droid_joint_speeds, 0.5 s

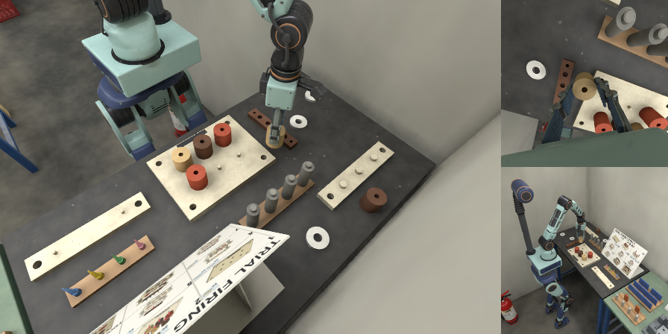R joints 1 30 21 110 -15 42 -4, 472 129 96, 1 1 -100, 54 -84 0, 49. Torso joints 404. Base. Camera 751 -252 628, -38 39 -84, 69 73 3

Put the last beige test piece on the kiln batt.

[0.60, -0.23, 0.05, 0.35, 0.05, -0.14, -0.81, 0.71, 0.000, 0.000, 0.000, 0.000]
